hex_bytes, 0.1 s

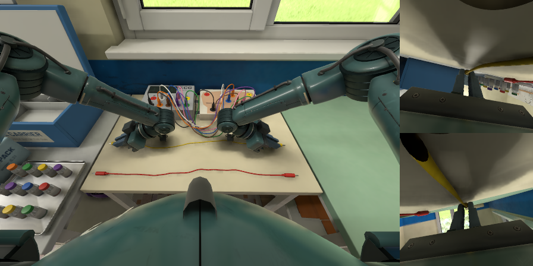R 265 411 313, 87 49 -4, 6 -2 100, 11. L -290 411 319, -88 48 0, 2 2 -100, 10. Base. Head 0 49. Camera 430, 0 75 66, 100 0 0

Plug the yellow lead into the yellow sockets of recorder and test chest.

76A89877583A8C88ADFEE78E77F71F7AC8B46EAFF4800800800800800
